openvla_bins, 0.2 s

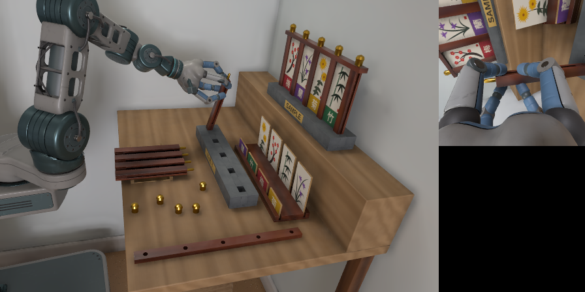R 11 -193 1096, 84 22 50, -52 3 85, 32, tips 0 -25 156, 26 0 156, 0 25 157, -26 0 156. Base. Camera 595, 9 -86 -50

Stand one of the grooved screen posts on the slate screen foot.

117 124 133 120 135 115 27 128 128 128 128 128 128 128 128 128 128 128 127 128 128 128
